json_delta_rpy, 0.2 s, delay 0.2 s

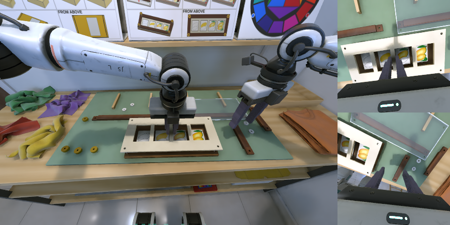R 420 -272 117, 0 0 -100, 32 -95 0, 67. L 410 -9 75, 13 1 -99, 2 -100 -1, 14. Base. Head 0 46. Camera 151 0 443, 70 0 -72, 0 -100 0

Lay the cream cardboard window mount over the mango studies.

{"left": {"position": {"x": -0.4, "y": 0.0, "z": -12.1}, "grip": 0.07}}
